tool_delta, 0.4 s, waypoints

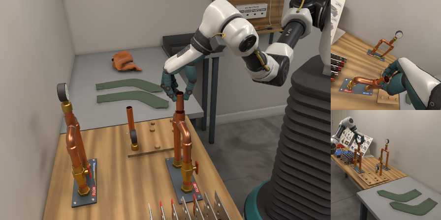R 23 352 658, 1 100 1, -100 1 6, 15, tips 15 31 124, 21 60 126, 4 61 125, -13 55 122, -28 57 110. Base. Camera 1447, -2 52 86, 100 4 0

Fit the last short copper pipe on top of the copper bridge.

R501501506499501499485t501510498i499491497m500498499r500500500l500501500 B500500500
